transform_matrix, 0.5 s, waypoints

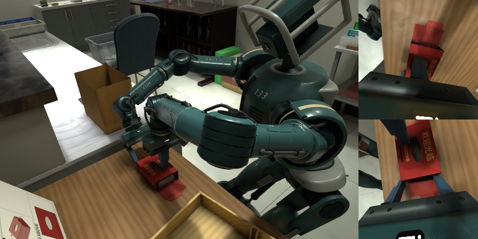R 478 56 18, -37 45 -81, 80 60 -3, 74. L 420 123 58, 3 1 -100, 81 59 3, 0. Base. Camera 354 718 600, 1 -84 -54, -100 2 -6
right matrix: -0.470 0.803 -0.367 0.478 0.665 0.596 0.451 0.056 0.580 -0.032 -0.814 0.018; gripper: 0.074
left matrix: -0.591 0.806 0.028 0.420 0.807 0.591 0.007 0.123 -0.011 0.027 -1.000 0.058; gripper: 0.000
base: 0.000 0.000 0.000

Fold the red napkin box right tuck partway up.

right matrix: -0.473 0.803 -0.361 0.486 0.664 0.595 0.454 0.038 0.579 -0.025 -0.815 0.030
left matrix: -0.591 0.806 0.030 0.420 0.807 0.591 0.007 0.152 -0.013 0.028 -1.000 0.073
